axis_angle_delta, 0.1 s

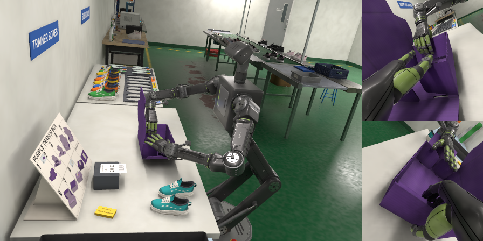R 458 -122 42, -1 10 -99, -7 99 10, 49, tips 15 13 125, 21 79 125, 4 76 125, -12 75 121, -28 76 109. L 426 118 37, -3 -49 -87, -41 80 -44, 49, tips 69 -88 86, 34 -146 93, 6 -157 98, -23 -148 93, -50 -124 81. Base. Camera 638 1528 839, -19 -90 -39, -98 15 12

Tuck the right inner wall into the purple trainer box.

right position: 0.1 -1.0 -1.6; rotation: -0.99 0.12 0.01 1.3; gripper: 3.9; thumb: 0.0 1.0 -0.1; index: 0.0 -0.5 0.0; middle: 0.0 0.1 -0.1; ring: 0.0 0.0 0.0; little: 0.0 0.0 0.0
left position: -0.2 0.1 -0.8; rotation: 0.36 0.93 0.08 1.1; gripper: 5.1; thumb: 0.0 0.3 0.2; index: 0.0 0.0 0.0; middle: 0.0 0.0 0.0; ring: 0.0 0.0 0.0; little: -0.1 0.3 0.5
base: 0.0 0.0 0.0
